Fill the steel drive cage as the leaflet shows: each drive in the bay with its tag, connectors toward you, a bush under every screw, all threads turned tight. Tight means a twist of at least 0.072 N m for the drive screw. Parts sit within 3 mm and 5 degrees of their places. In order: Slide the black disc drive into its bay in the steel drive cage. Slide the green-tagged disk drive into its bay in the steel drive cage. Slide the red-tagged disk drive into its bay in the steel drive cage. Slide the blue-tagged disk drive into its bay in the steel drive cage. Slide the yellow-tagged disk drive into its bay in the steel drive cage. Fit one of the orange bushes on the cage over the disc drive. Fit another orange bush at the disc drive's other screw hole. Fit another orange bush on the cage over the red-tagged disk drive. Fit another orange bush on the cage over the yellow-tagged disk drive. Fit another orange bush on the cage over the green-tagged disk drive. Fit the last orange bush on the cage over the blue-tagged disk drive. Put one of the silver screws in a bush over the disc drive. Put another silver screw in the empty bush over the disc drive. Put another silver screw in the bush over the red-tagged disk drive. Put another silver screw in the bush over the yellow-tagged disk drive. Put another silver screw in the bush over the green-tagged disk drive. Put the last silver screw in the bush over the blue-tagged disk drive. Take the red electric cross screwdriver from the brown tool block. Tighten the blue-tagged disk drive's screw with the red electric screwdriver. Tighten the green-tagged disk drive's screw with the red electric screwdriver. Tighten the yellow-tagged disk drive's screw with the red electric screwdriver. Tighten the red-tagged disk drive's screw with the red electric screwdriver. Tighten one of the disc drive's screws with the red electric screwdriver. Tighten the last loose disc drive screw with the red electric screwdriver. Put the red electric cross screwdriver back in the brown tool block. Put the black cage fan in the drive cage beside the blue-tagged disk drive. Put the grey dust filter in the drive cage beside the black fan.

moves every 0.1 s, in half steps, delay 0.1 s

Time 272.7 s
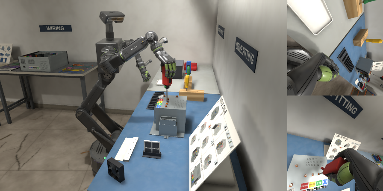C521 R530584545502600504573501432035t515518625i521569625m504569624r487566621l472565609e446573566 L504641720494496400448415507000t515456624i521446626m504449625r487449621l472447609e467583828

R499516501500500500500r500496499
hold
R500514500
hold
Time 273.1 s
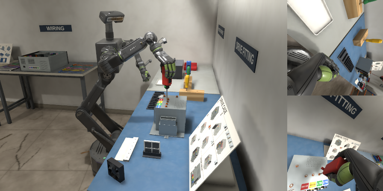C521 R530584546503600503573500432035t516518625i521569625m504569624r487565621l472565609e445573566 L503641721494495400448415507000t515456624i521446626m504449625r487449621l472447609e467583828

hold
hold
hold
hold
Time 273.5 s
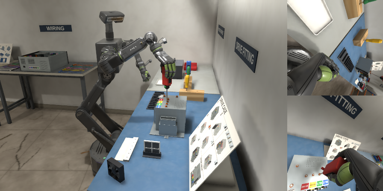C521 R530584546503600504573500432035t516518625i521569625m504569624r487565621l472565609e445573566 L504641721494495400448415507000t515456624i521446626m504449625r487449621l472447609e467583828

hold
Rt502543484
hold
hold
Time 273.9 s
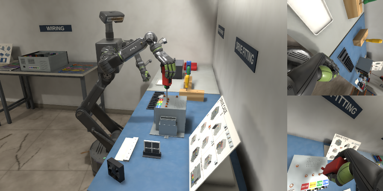C521 R530584546503600504573501432035t516518625i521569625m504569624r487565621l472565609e445573566 L504641720494495400448415507000t515456624i521446626m504449625r487449621l472447609e467583828

hold
hold
hold
hold
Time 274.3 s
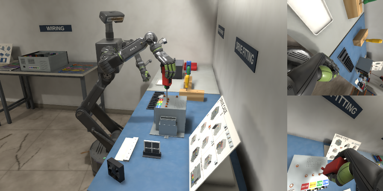C521 R530585546503600504573501432035t515518624i521569625m504569624r487565621l472565609e445573566 L504641720494495400448415507000t515456624i521446626m504449625r487449621l472447609e467583828

hold
hold
hold
hold
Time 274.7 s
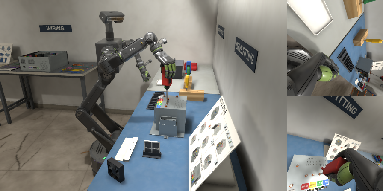C521 R530585546503600504573501432035t515518624i521569625m504569624r487565621l472565609e445573566 L504641720494495400448415507000t515456624i521446626m504449625r487449621l472447609e467583828

hold
hold
hold
hold
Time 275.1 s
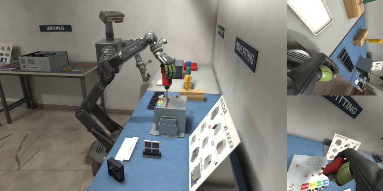C521 R530585546502600504573501432035t515518624i521569625m504569624r487565621l472565609e445573566 L504641720494495400448415507000t515456624i521446626m504449625r487449621l472447609e467583828

hold
hold
hold
hold
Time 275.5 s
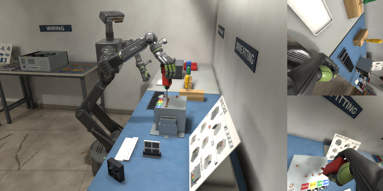C521 R530585546502600504573501432035t515518624i521569625m504569624r487565621l472565609e445573566 L504641720494495400448415507000t515456624i521446626m504449625r487449621l472447609e467583828

hold
hold
hold
hold
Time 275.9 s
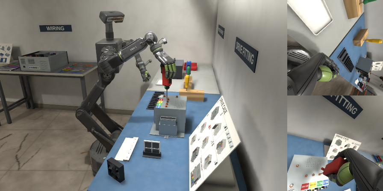C521 R530585546502600504574501432035t513518624i521569625m504570624r487566621l472565609e445573566 L504641720494495400448415507000t515456624i521446626m504449625r487449621l472447609e467583828

hold
hold
Rt510542484m500484494r502495499
hold
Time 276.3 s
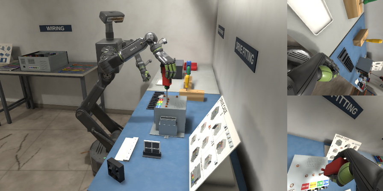C521 R530585546503600504574501433035t508519624i522568625m505571624r486567622l472565609e445573566 L504641721494495400448415507000t515456624i521446626m504449625r487449621l472447609e467583828

Rt523542485i498483494m498481493r501494499
Rt526543485
R494504494500492503500
R494500494500476503500t528544484
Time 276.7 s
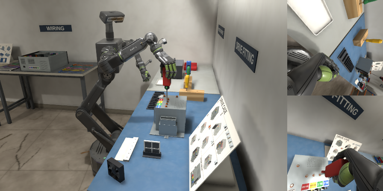C521 R531585546503600503575500434034t500520622i522565624m506572624r487567622l472565609e445573566 L504641721494495400448415507000t515456624i521446626m504449625r487449621l472447609e467583828

R496498496501470501500
R496496499500470500500
R497494500499468499500t522545483i498481494m499483494
R499492501499468499500
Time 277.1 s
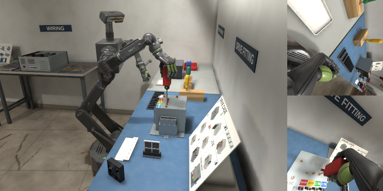C521 R530585545501600504588501453035t510518624i522567625m505571624r487564622l472565609e443573566 L504641720494496400448415507000t515456624i521446626m504449625r487449621l472447609e467583828

R497492503499468499500i498478492r500499500
R499492504499468499500r500501501
R499490504497470500500t510543483i499475492r500504501
R499490504497474500500t507542483i500474491r500507502e507494501 Le500502500
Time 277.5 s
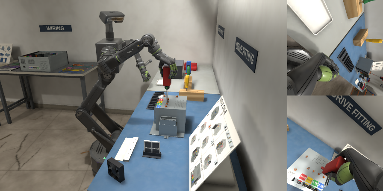C521 R530584545501600504598500479035t520520625i520571625m503570625r487560621l472565609e443573566 L504641720494496400448415507000t515456624i521446626m504449625r487449621l472447609e467583828

R499490504499480499500
R497488503499484499500t503540484
R499488504500490500500
Rt500539484r501495498
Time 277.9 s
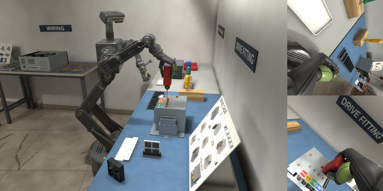C521 R530584545500600503600500498034t523521625i519572626m503569625r487567623l472565609e446572566 L504641720494496400448415507000t515456624i521446626m504449625r487449621l472447609e467583828

R496490504
Rt499539484r501494498
R496490504499500499500t498540484
R497490503499494499500
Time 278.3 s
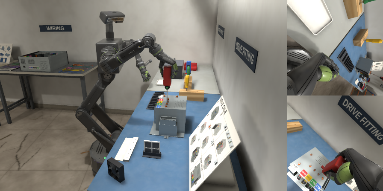C521 R530584545500600503600500499034t523521625i519572626m502569625r487564622l472565609e446572566 L504641720494496400448415507000t515456624i521446626m504449625r487449621l472447609e467583828

R497490503500488500500t497540484m502486494r500497499
R496492504500490500500
Rt495540484
R499498501
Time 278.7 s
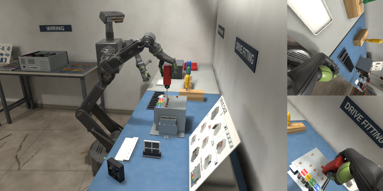C521 R530583546501600503600499505034t522521625i518571625m503569624r487564622l472565609e447572566 L504641720494496400448415507000t515456624i521446626m504449625r487449621l472447609e467583828

Rt495540484r501497499
hold
Rt496540484r501495498
R497492503500502500500
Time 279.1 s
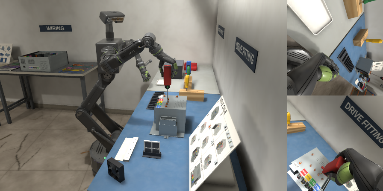C521 R530584546500600503600499505035t518520625i519571625m503569625r487565622l472565609e447572566 L504641720494496400448415507000t515456624i521446626m504449625r487449621l472447609e467583828

R497490503500508500500
R497486503500514500500t498542484i501476492
R499482501500518500500
R499482504500522500500
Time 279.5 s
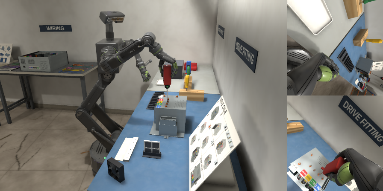C521 R530582545500600503600500497035t515519624i519569625m503569625r487565622l472565609e446572566 L504641720494496400448415507000t515456624i521446626m504449625r487449621l472447609e467583828

R499488510500524500500
R500492514500528500500
R503494517500532500500
R503494517499534501500
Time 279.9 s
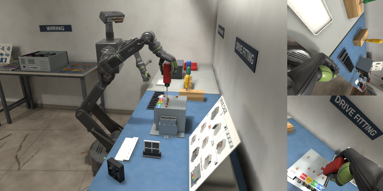C521 R530581547501600503598500481035t514519624i520569625m504569625r487566622l472565609e445572566 L504641720494496400448415507000t515456624i521446626m504449625r487449621l472447609e467583828

R501494518499536501500
R503494520500536500500
R503494520501534501500
R503494517501534501500
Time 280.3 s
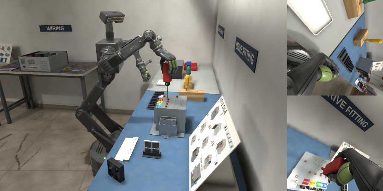C521 R531581550501600503589500455035t514519624i520569625m504569625r487566622l472565609e445572566 L504641720494496400448415507000t515456624i521446626m504449625r487449621l472447609e467583828

R501494516500530500500
R501494516499526501500
R500494511499518501500
R500494508500510500500
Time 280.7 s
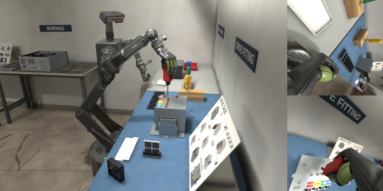C521 R532581553501600503577501436035t514519624i520569625m504569625r487566622l472565609e448572567 L504641720494496400448415507000t515456624i521446626m504449625r487449621l472447609e467583828

hold
R497494503500502500500
hold
hold
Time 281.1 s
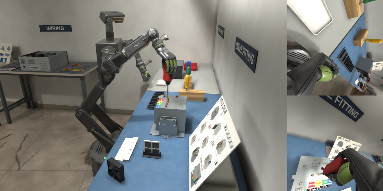C521 R532581554501600503573502432035t514519624i520569625m504569625r487566622l472565609e450572567 L504641720494496400448415507000t515456624i521446626m504449625r487449621l472447609e467583828

R497504503
R499512504
R499514504
R497512503
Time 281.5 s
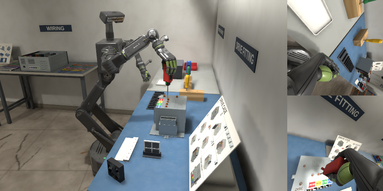C521 R532583554501600503573502432035t514519624i520569625m504569625r487566622l472565609e449573567 L504641720494496400448415507000t515456624i521446626m504449625r487449621l472447609e467583828

R497512503
R497514503
R499514501
Ri501478492r500495499
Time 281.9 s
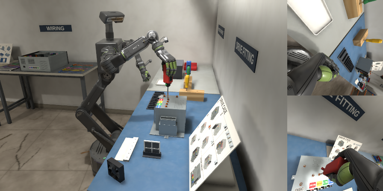C521 R532584554502600503573500432035t514519624i520569625m504569624r487566622l472565609e447573567 L504641720494495400448415507000t515456624i521446626m504449625r487449621l472447609e467583828

hold
hold
Rt504542485i499479493r501494498
hold
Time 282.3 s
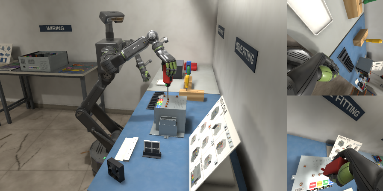C521 R532584554502600503573501432035t511518624i522568625m504570624r486566622l472565609e447573567 L504641720494495400448415507000t515456624i521446626m504449625r487449621l472447609e467583828

hold
Rt507543484
R499512499
hold
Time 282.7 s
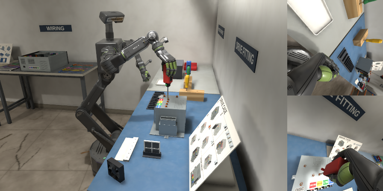C521 R532584554502600503573501432035t511518624i522568625m504570624r487566622l472565609e447573567 L504641720494495400448415507000t515456624i521446626m504449625r487449621l472447609e467583828

hold
hold
hold
Rt507543485i498479493r501496499
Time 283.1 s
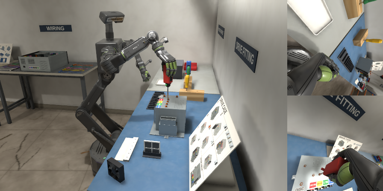C521 R532584554502600503573501432035t513518624i522568625m504570624r487565622l472565609e447573567 L504641720494495400448415507000t515456624i521446626m504449625r487449621l472447609e467583828

hold
hold
hold
hold
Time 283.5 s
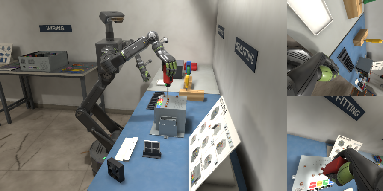C521 R532585554502600503573501432035t515518624i521569625m504569624r487565622l472565609e447573567 L504641720494495400448415507000t515456624i521446626m504449625r487449621l472447609e467583828

hold
hold
hold
hold
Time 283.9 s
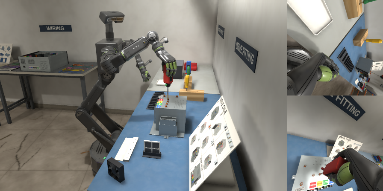C521 R532585554502600503573501432035t515518624i521569625m504569624r487565622l472565609e447573567 L504641720494495400448415507000t515456624i521446626m504449625r487449621l472447609e467583828

hold
hold
hold
hold
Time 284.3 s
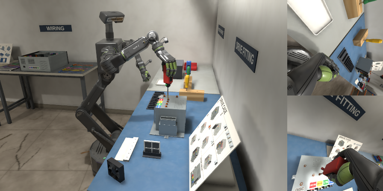C521 R532585554502600503573501432035t515518624i521569625m504569624r487565622l472565609e447573567 L504641720494495400448415507000t515456624i521446626m504449625r487449621l472447609e467583828

hold
hold
hold
hold
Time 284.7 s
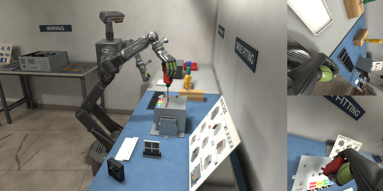C521 R532585554502600503573501432035t515518624i521569625m504569624r487565622l472565609e447573567 L504641720494495400448415507000t515456624i521446626m504449625r487449621l472447609e467583828

hold
hold
hold
hold
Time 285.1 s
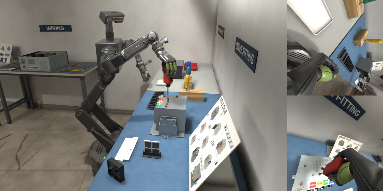C521 R532585554502600503573501432035t515518624i521569625m504569624r487565622l472565609e447573566 L504641720494496400448415507000t515456624i521446626m504449625r487449621l472447609e467583828

hold
hold
hold
hold
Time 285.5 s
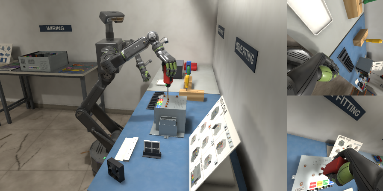C521 R533585554502600503573501432035t515518624i521569625m504569624r487565622l472565609e447573566 L504641720494495400448415507000t515456624i521446626m504449625r487449621l472447609e467583828

hold
hold
hold
hold
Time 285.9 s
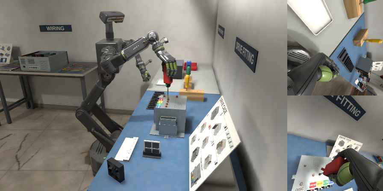C521 R533585554502600503574501432035t513518624i522568625m504570624r487566622l472565609e447573566 L504641720494496400448415507000t515456624i521446626m504449625r487449621l472447609e467583828

hold
Rt510543484m500484495
hold
Rt519543484m499482494
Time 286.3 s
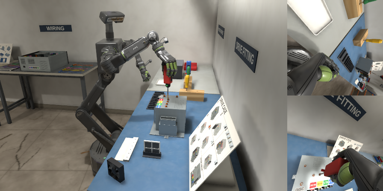C521 R533585555502600503574501433035t505519623i522566625m505572625r487566622l472565609e447573567 L504641720494495400448415507000t515456624i521446626m504449625r487449621l472447609e467583828

Rt524543484
hold
R494504497501496501500t525544483
R494500497501482501500t526544483m498481493
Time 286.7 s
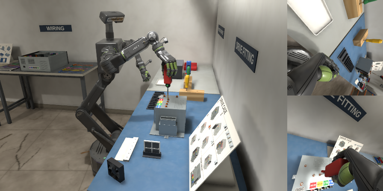C521 R533585555502600503576501434034t503519623i522566625m506572625r487566622l472565609e446573566 L504641720494495400448415507000t515456624i521446626m504449625r487449621l472447609e467583828

R496496499499472501500
R496494499499468501500
R496492501500468500500
R497492503499468499500t518544483i497478492m500483494r500498500
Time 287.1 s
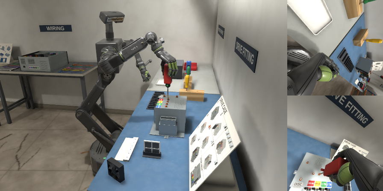C521 R532585554500600503589501455036t513519624i522568625m504571625r487563621l472565609e444573566 L504641720494496400448415507000t515456624i521446626m504449625r487449621l472447609e467583828

R497490506499468499500
R497490506499470499500r500502501
R497488506499472499500t510542483i500475491r499507502
R497488506499474499500
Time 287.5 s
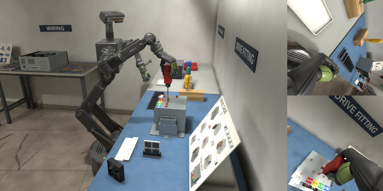C521 R532585554500600502598500479034t522520625i519571625m504570625r487560621l472565609e444573566 L504641720494496400448415507000t515456624i521446626m504449625r487449621l472447609e467583828

R497488506500476497500t504541484i500473491
R496488507501480499500t501540484i500474491m500486494r501495498
R494486506500488500500m500487495r502492497
R496486504t499540484
